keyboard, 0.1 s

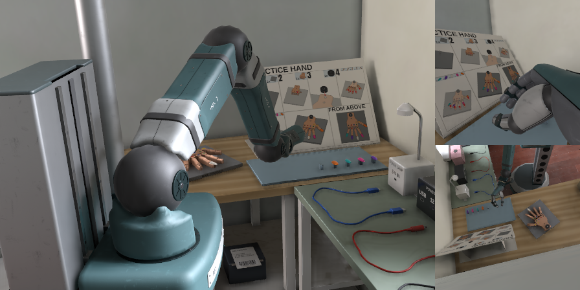R 168 503 1447, -13 57 81, 86 -34 37, 22, tips 15 28 124, 21 65 125, 4 65 125. Base. Camera 591, -2 32 95, 100 6 0

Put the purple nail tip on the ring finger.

> x1 B 17 0 -0.1
